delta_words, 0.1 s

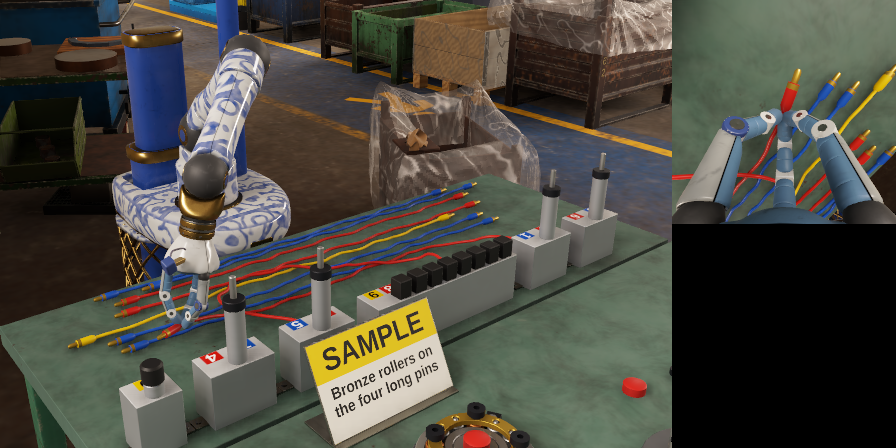R -268 706 1202, -19 96 -19, -69 0 73, 0, tips 0 -11 147, 5 4 148, -4 4 144. Base. Camera 764, 0 40 91, 100 1 0

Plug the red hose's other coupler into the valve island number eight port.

R right 2 up 3 tipaway 0 open 24t500524486i473484476m523486482 B500500500
